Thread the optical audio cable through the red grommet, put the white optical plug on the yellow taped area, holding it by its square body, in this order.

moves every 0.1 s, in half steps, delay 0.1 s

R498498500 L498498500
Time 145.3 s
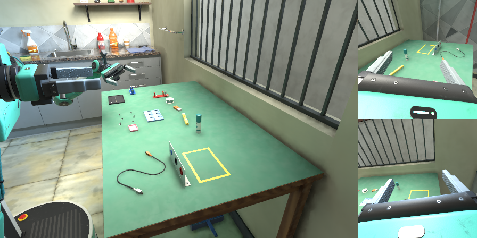C527 R453531362589508545546497411110e393615311 L435569500576509436437532429110e318615559

R498498500522502511500
R496498501555504528500
R496498501577506539500
R498498500583506542500
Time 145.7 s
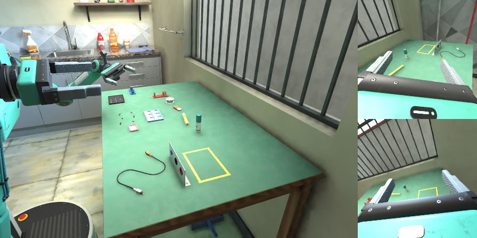C527 R453531362589508546542526413110e395616313 L435569500576509436437532429110e318615559

R498498500585506544500
R498498500585508544500
R496498501585508544500
R496498501583506542500
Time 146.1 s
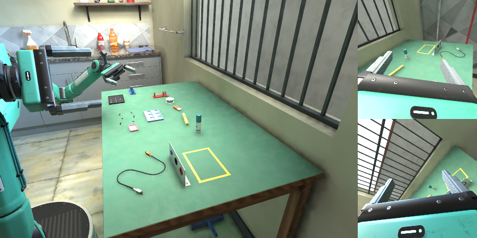C527 R453531362589508545520582446110e403618324 L435569500576509436437532429110e318615559

R498498500583506542500
R498498500583508544500e521500533
R498498500563506533500e508500513
R496498499531502516500
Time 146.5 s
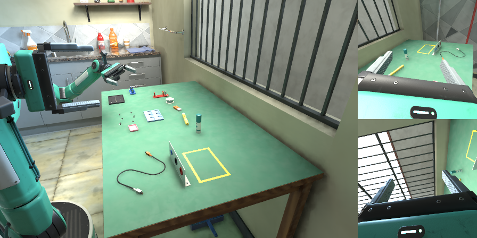C527 R453531362589508545490599503110e409619335 L435569501576509436437532429110e318615559

hold
hold
R498498500
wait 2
R496496501
hold
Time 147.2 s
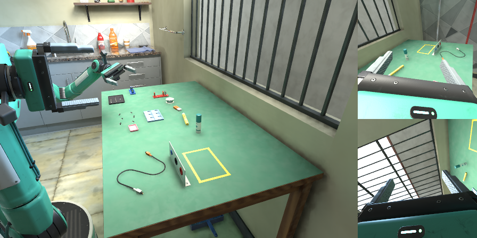C527 R453531362589508546486599510110e409619335 L435569501576509436437532429110e318615559

hold
R498500498498500500497
R502512500492500503500
R510526503485500506494
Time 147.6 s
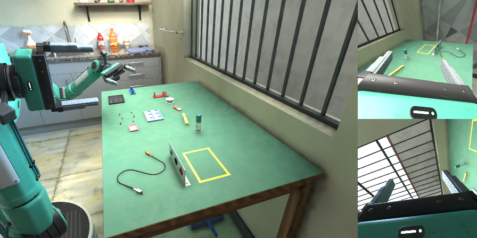C527 R453531362589508546486599509108e410619335 L435569501576509436437532429110e318615559

R519544507477500509500
R525558508469500511494
R527566508466500513500
R527568508464500513494e462498447
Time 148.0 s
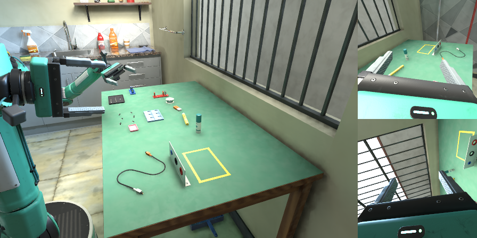C527 R457540363588521543480598494096e405620330 L435569501576509436437532429110e318615559

R527568508464500513500e463490443
R527568508464500515494
R530566510464500515500
R530566510464500513494
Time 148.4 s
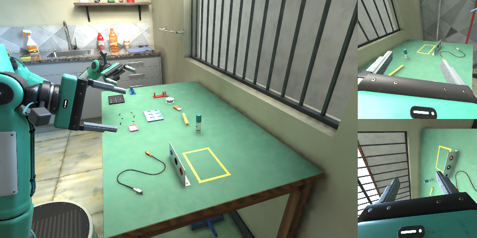C527 R463554365584540535470590469084e398619320 L435569500576509436437532429110e318615559

R528566510464498513500e487472455
R524564509464498513492e489450437
R514562510464500515500e497444440
R504560512464500515492e504436445
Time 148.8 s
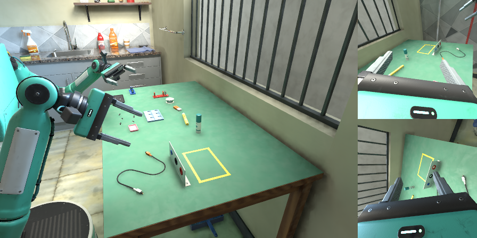C527 R470569367579557523462575446070e395613310 L435569501576509436437532429110e318615559

R492554515464500513500e509418440
R478550517464500513490e515402439
R458546518466498515500e524402454
R444546520466498515490e531418475
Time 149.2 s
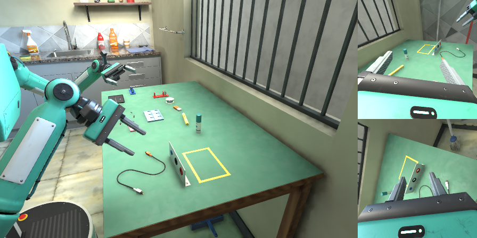C527 R469581370573569505455554429052e397596298 L435569500576509436437532429110e318615559

R440552521464500515500e541448502
R443560523464500515494e544478522
R455576523466498515500e541496532
R467588523468498513496e539504535
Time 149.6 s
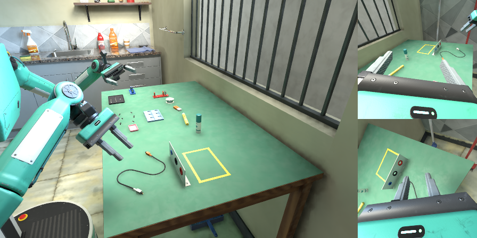C527 R457593374565575487450528418036e404584296 L435569501576509436437532429110e318615559

R481592521471500512500e539504535
R491588522477500511500e537502535
R496572517483500509500e528502528
R497550510487498506500e521498521
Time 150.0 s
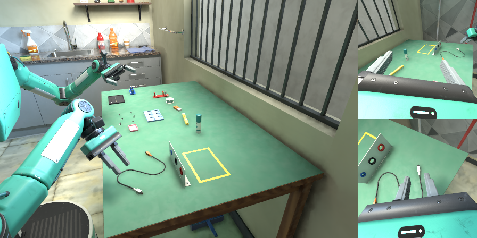C527 R453611379559576471449506414032e412584303 L435569500576509436437532429110e318615559

R497526505e512496510
R496508501498500500497
R498500500500500500497
R498498500
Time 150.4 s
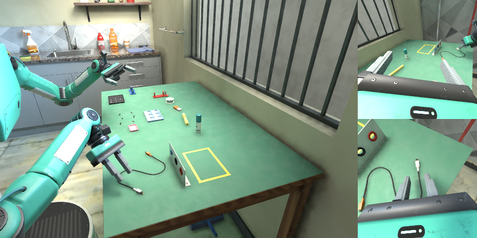C527 R453619380557575467450500414029e415584306 L435569501576509436437532429110e318615559

hold
hold
hold
R503510495500500500497e501490496
R509522493500500500493e501484492
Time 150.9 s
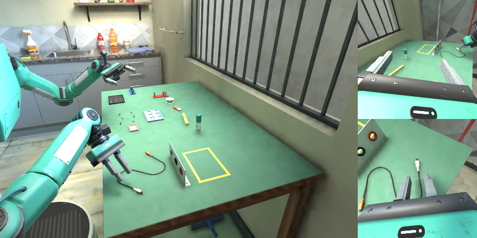C527 R453619380557575467450500414029e415584306 L435569501576509436437532429110e318615559

R513530490e497490490
R511532490502500500500e493498493
R507528493
R505518495
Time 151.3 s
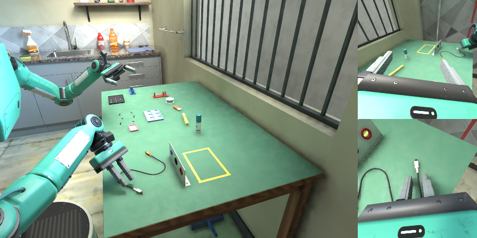C527 R456625378557575467450500414022e414582304 L435569501576509436437532429110e318615559

R502510498
R498502498500500500497
R498498500500500500497
R498498500500500500480
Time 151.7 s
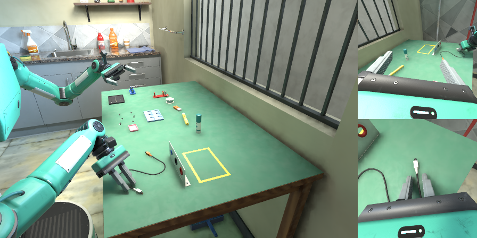C527 R457628377557576467450500414020e413582304 L435569501576509436437532429110e318615559

hold
hold
hold
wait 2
R506480501500494500500
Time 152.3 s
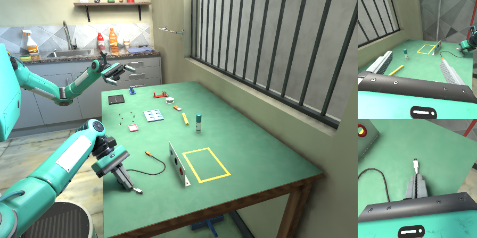C527 R457628378557576467450500414003e414582304 L435569501576509436437532429110e318615559

R515464504500488500500
R521462505500478500500
R525468504500470500500
R525476502500466500500
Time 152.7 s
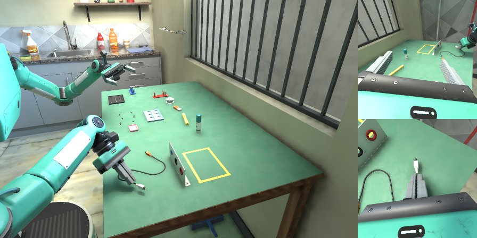C527 R460622378559576472457500410003e413579302 L435569501576509436437532429110e318615559

R520484501500466500500
R520490501500464500500
R520492501502464500500
R522494501502466500500
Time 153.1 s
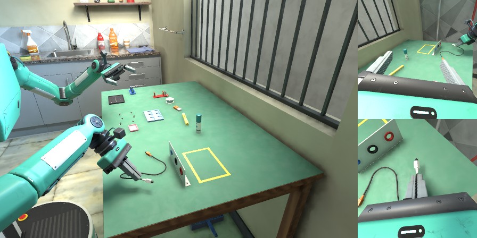C527 R465619379564576487481499402003e409572295 L435569500576509436437532429110e318615559

R526494500500466498500
R531494502500464500500
R535494505500464500500
R543496506500466500500
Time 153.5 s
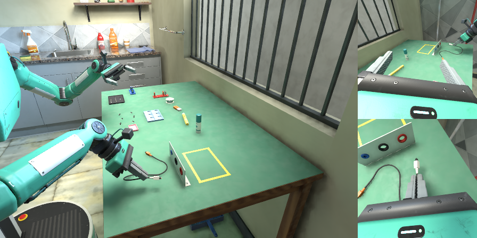C527 R470619379565576504507499400003e404566290 L435569500576509436437532429110e318615559

R550498509500468500500
R546496509502474500500
R536496509502482500500
R519498503
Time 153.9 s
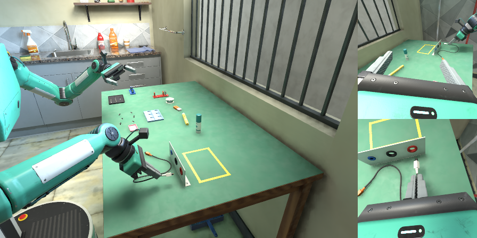C527 R481618381562577519529500404003e403564289 L435569500576509436437532429110e318615559

hold
hold
hold
hold
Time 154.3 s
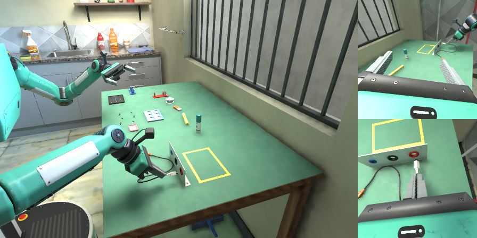C527 R483618381561576521532500405003e404564290 L435569500576509436437532429110e318615559

R503500508500498498500
R510500513
R516500512498498500500
R517498508
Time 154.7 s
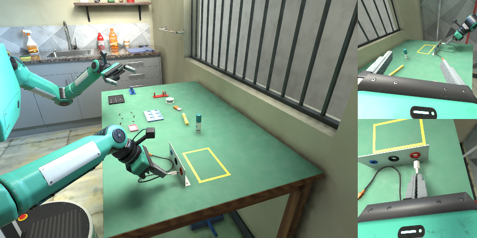C527 R484619382561576522533500406003e405566291 L435569500576509436437532429110e318615559

R519496505
R519496507e516506514
R521498507e516506514
R521498507e514508512
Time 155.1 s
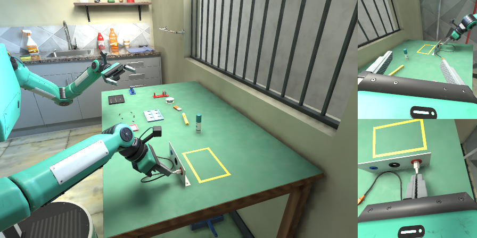C527 R489619384561577521534499406003e407567293 L435569500576509436437532429110e318615559

R519498507e514510514
R517500508e514508514
R515504504
R513506504
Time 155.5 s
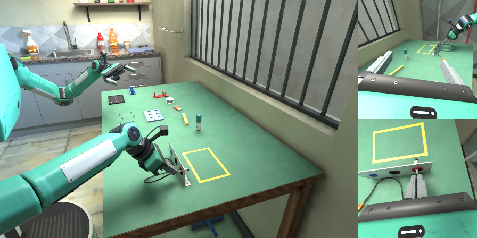C527 R493619385561577521534499406003e410569296 L435569500576509436437532429110e318615559

R507506503
hold
hold
hold
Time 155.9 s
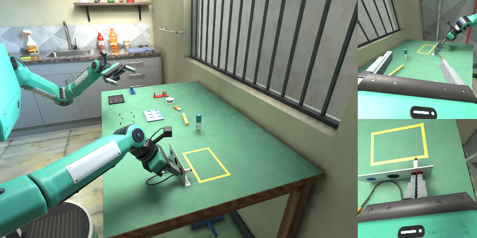C527 R495621386561577521534499406003e411570297 L435569500576509436437532429110e318615559

R496496501500500500521
hold
hold
hold
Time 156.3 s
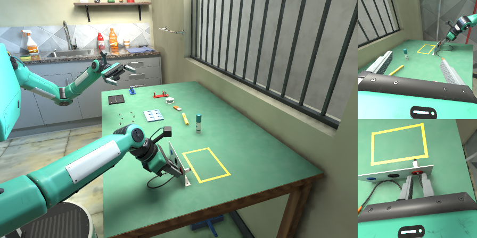C527 R495621386561577521534499406024e411569297 L435569500576509436437532429110e318615559

R498492500499500504500
R498484500497500510500
R498474500495502521504
R496464499490502530500
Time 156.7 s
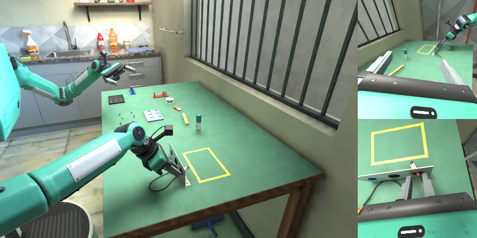C527 R495619386558579521534500406024e412569297 L435569500576509436437532429110e318615559

R494458501489502532504
R496460501489502534500
R503468504489502536503
R513478506489502536500
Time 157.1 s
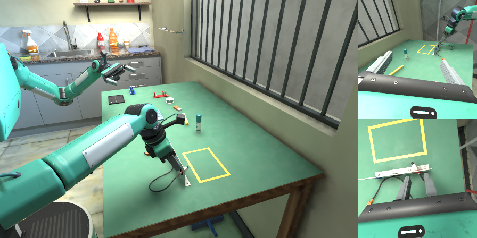C527 R495612385539591514532500405030e418568303 L435569500576509436437532429110e318615559

R522488509487502534503
R530496510489502532500
R528498510490502528500
R521498507491502522500
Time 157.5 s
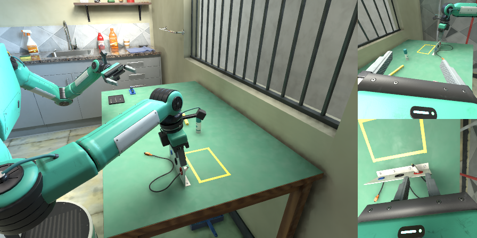C527 R499609387515599505531501405036e429568316 L435569500576509436437532429110e318615559

R511498504494500513500
R502498502
R500498498500500500503
hold
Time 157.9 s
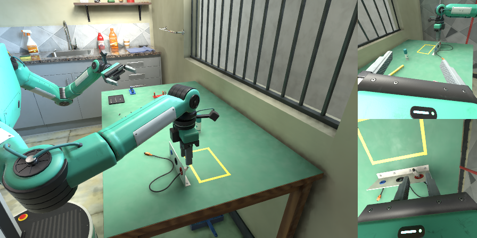C527 R503609388504600501530500405036e433568324 L435569501576509436437532429110e318615559

R498498500
R498498500500500500500
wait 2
R495516505500490500491
R493534507498480500488
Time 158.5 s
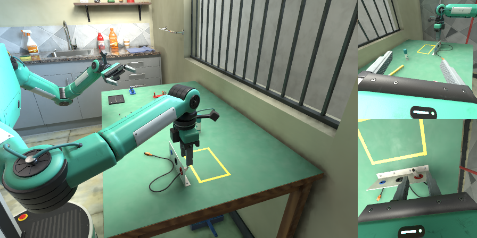C527 R503609388504600501530500405039e433568324 L435569501576509436437532429110e318615559

R495542505498482500500
R496538503500490500500
R496532501
R498526500
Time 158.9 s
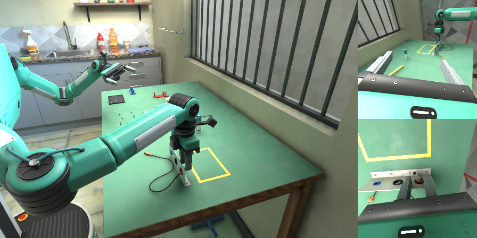C527 R502617389503600501541500409027e433570325 L435569501576509436437532429110e318615559

R498516500
hold
hold
R498496500500498500480
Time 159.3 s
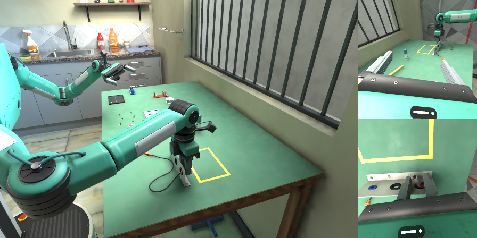C527 R502622389503600501541500409027e433572325 L435569500576509436437532429110e318615559

hold
hold
hold
hold
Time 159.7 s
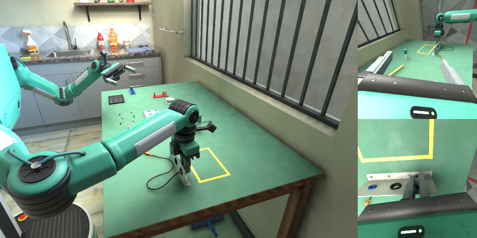C527 R502621389503600501542500409010e433572325 L435569500576509436437532429110e318615559

hold
R513498506
R530498514
R542502524500494500500
R547508533498488500500
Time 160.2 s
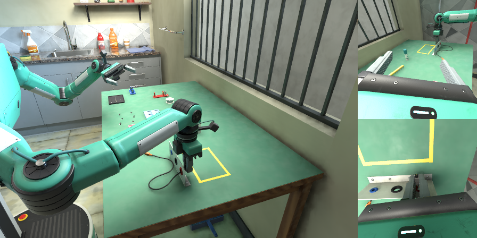C527 R505621390503600501542500409009e434572328 L435569500576509436437532429110e318615559

R551512543498484500500
R549514547498484500500
R549512547498482500500
R547512546498482500500
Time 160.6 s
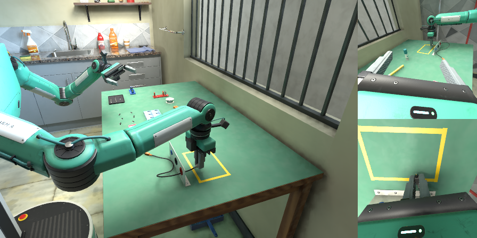C527 R516624398501600501551500414009e440571343 L435569501576509436437532429110e318615559

R542512540500486500500
R535514533500490500500
R523512521
R512510512
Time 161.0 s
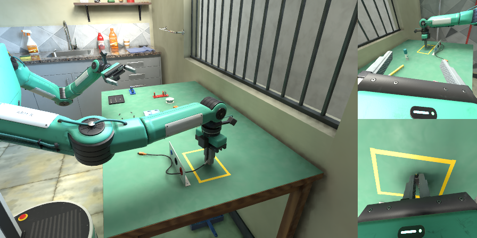C527 R526627407499600500560501420009e444569362 L435569501576509436437532429110e318615559

R505506505
R500502502500498498500
hold
hold
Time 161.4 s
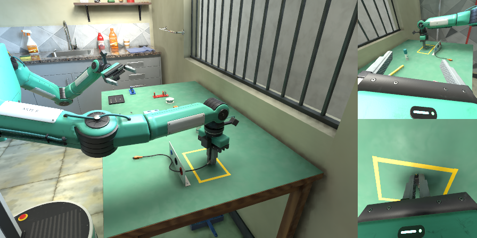C527 R528629409500600500561500420009e445569367 L435569501576509436437532429110e318615559

R498498498500502500525
hold
R496496501500500500500
R496496501
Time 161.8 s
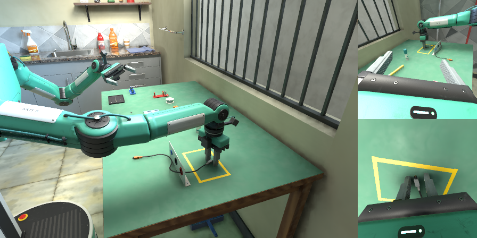C527 R528629409500600500560500420035e445569367 L435569501576509436437532429110e318615559

R498494498500500498505
R498478498501500492500
R498460498504500483508
R498440498507500477500
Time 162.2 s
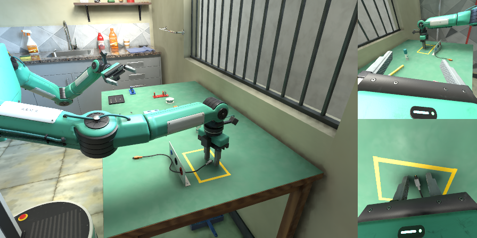C527 R528628409502600500560499420039e445569364 L435569501576509436437532429110e318615559

R494430499508500471510
R492426499508500469500
R488428498507500467510
R483432496507500467500
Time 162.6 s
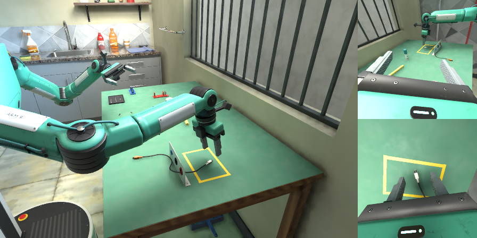C527 R527614409522597504559490420057e443567348 L435569501576509436437532429110e318615559

R481436495508500469509
R481442495508500471500
R481448497506500473504
R484462498505500477500
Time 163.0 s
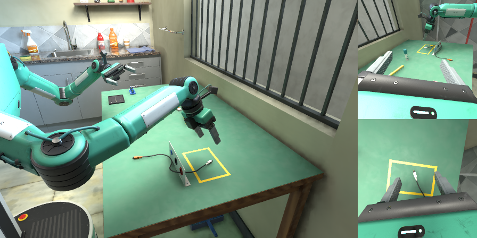C527 R524601408544589509556481419076e438565334 L435569501576509436437532429110e318615559

R490472497504500485500
R494486499
R496492501500500498500
hold
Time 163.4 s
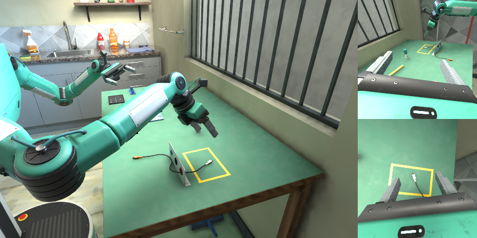C527 R522595407554583511553476419080e436565328 L435569501576509436437532429110e318615559

R498498500
hold
hold
hold
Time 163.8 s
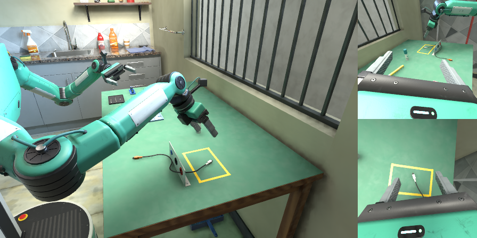C527 R522595408555583511553476419080e436565328 L435569501576509436437532429110e318615559

hold
hold
hold
hold
